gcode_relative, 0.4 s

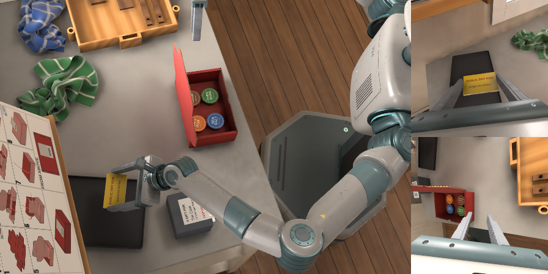R 652 -132 137, -9 46 -88, 16 -87 -47, 44. L 812 415 120, 67 5 -74, 8 -100 0, 99. Base. Camera 672 849 1616, -6 -39 -92, -99 -11 11

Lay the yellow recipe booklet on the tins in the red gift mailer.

T2 G91 G1 X-113.7 Y-29.1 Z7.1 A-0.5 B7.3 C3.9 S86.5
